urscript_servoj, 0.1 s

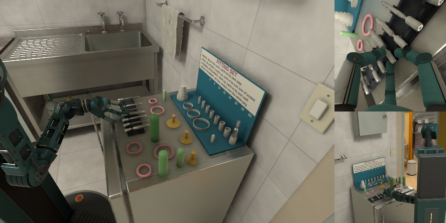R joints -99 -9 119 -85 -65 -110, 231 362 29, 67 45 -59, -49 -33 -80, 20, tips 0 -18 153, 16 9 153, -16 9 152. Torso joints 613. Base. Camera 600 -256 588, -19 77 -61, 97 25 2
servoj([-1.7305, -0.1634, 2.0761, -1.4805, -1.1427, -1.9135])
rq_move(221)
set_thumb([0.000, -0.018, 0.153])
set_index([0.016, 0.009, 0.153])
set_middle([-0.016, 0.009, 0.152])
set_torso([0.613])
set_base([0.000, 0.000, 0.0000])

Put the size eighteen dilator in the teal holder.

servoj([-1.7296, -0.1640, 2.0760, -1.4805, -1.1412, -1.9133])
rq_move(237)
set_thumb([0.000, -0.012, 0.153])
set_index([0.011, 0.006, 0.153])
set_middle([-0.013, 0.007, 0.153])
set_base([0.000, 0.000, -0.0005])
